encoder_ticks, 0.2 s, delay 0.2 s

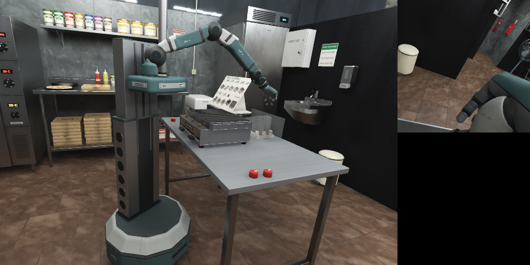R joints -51 58 74 3 20, 507 596 1010, -6 26 -96, 82 57 10, 5, tips 15 32 124, 15 61 125, 6 43 75. Torso joints 774. Base. Camera 947 -826 1205, -55 78 -29, 81 59 6
1465,2710,2884,2087,2280,5,15,32,124,15,61,125,6,43,75,774,0,0,2048

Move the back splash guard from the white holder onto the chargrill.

1464,2708,2888,2085,2280,5,15,32,124,15,62,125,6,44,74,774,67,2,2095
